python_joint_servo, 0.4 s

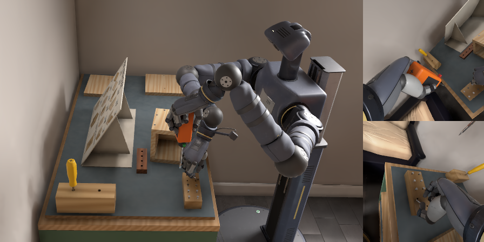R joints 91 -3 -89 94 59 -71 61, 449 204 71, 0 0 -100, 76 66 0, 6, tips 18 32 106, 18 62 108, 6 44 74, -10 40 66, -21 39 59. L joints 111 54 -62 82 89 -99 6, 546 330 368, 3 4 -100, -92 39 -1, 33, tips 31 -21 124, 23 -72 126, 6 -66 124, -10 -43 56, -22 -42 51. Torso joints 621. Base. Camera 844 1338 1093, -23 -80 -55, -97 23 8
right.servo_j([1.588, -0.055, -1.556, 1.638, 1.035, -1.237, 1.072])
right.gripper.move(0.006)
right.move_thumb(0.018, 0.032, 0.106)
right.move_index(0.018, 0.062, 0.108)
right.move_middle(0.006, 0.044, 0.074)
right.move_ring(-0.010, 0.040, 0.066)
right.move_little(-0.021, 0.039, 0.059)
left.servo_j([1.934, 0.943, -1.083, 1.427, 1.561, -1.722, 0.108])
left.gripper.move(0.033)
left.move_thumb(0.031, -0.021, 0.124)
left.move_index(0.023, -0.072, 0.126)
left.move_middle(0.006, -0.066, 0.124)
left.move_ring(-0.010, -0.043, 0.056)
left.move_little(-0.022, -0.042, 0.051)
torso.move(0.621)
base.move(0.000, 0.000, 0.000)

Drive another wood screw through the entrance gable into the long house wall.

right.servo_j([1.558, -0.051, -1.580, 1.645, 0.998, -1.221, 1.086])
right.move_little(-0.022, 0.039, 0.060)
left.servo_j([1.936, 0.942, -1.082, 1.425, 1.561, -1.724, 0.109])
left.gripper.move(0.018)
left.move_thumb(0.027, -0.054, 0.113)
left.move_index(0.022, -0.053, 0.121)
left.move_middle(0.005, -0.053, 0.119)
left.move_little(-0.021, -0.041, 0.051)
base.move(0.000, 0.000, 0.001)
